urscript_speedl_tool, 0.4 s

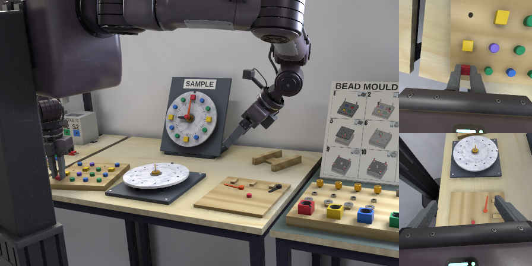R 70 382 1297, -64 72 27, 40 0 92, 110. L -482 533 1513, 0 100 0, 97 0 -25, 17. Base. Camera 571, -2 27 96, 100 7 0

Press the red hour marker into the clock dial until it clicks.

speedl(in_tool([0.001, -0.001, 0.000, 0.00, 0.00, 0.00]), a=5) # right
rq_move(1) # right
speedl(in_tool([0.029, 0.098, -0.096, 0.02, -0.06, 0.06]), a=5) # left
rq_move(255) # left
set_base([0.000, 0.000, 0.000])
